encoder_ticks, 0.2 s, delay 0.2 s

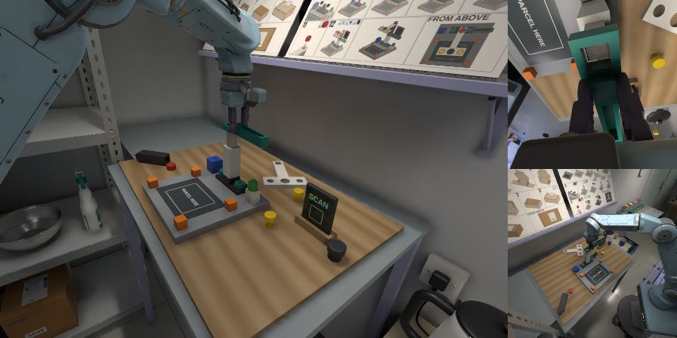R joints 29 34 19 73 -37 89 -87, 604 -183 210, 0 0 -100, 76 -65 0, 21. Torso joints 465. Camera 43 -358 392, 87 19 -44, 24 -97 5
2382,2434,2260,2882,1629,3059,1063,21,465

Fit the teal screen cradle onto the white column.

2383,2438,2260,2897,1635,3034,1074,0,465
